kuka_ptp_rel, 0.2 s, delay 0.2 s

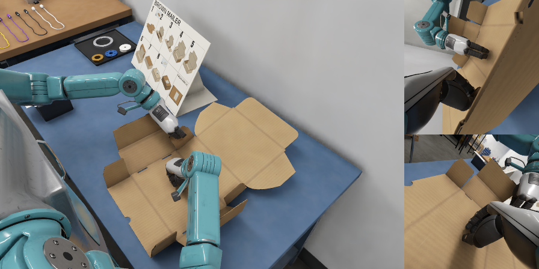R joints 35 15 -51 88 55 -67 -41, 403 10 818, 0 0 -100, 7 100 0, 12, tips 15 33 125, 21 60 126, 4 60 125. L joints 37 37 -45 97 66 -54 -69, 502 132 876, 47 -2 -88, 6 100 1, 0, tips 15 -38 124, 20 -50 125, 5 -51 126. Torso joints 355. Base. Camera 120 -423 1597, 45 51 -73, 76 -65 0

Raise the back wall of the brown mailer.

R: PTP_REL {A1 -0.02, A2 0.02, A3 -0.01, A4 0.09, A5 -0.05, A6 -0.01, A7 0.06}
R: GRIP(11.9)
R: SET_thumb({thumb_x -0.2, thumb_y 1.0, thumb_z -0.8})
R: SET_index({index_x 1.0, index_y 0.7, index_z -0.2})
L: PTP_REL {A1 -1.25, A2 0.86, A3 0.07, A4 1.99, A5 -1.37, A6 0.30, A7 1.32}
